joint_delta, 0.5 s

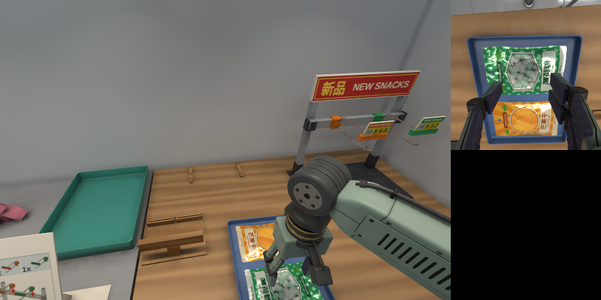R joints 92 100 -68 141 114 -94 38, 491 -85 894, 0 1 -100, -25 97 1, 68. Torso joints 600. Base. Head 9 33. Camera 244 13 1350, 83 12 -55, 15 -99 0

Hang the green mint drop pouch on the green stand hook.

R497483442516448522499500 E501500
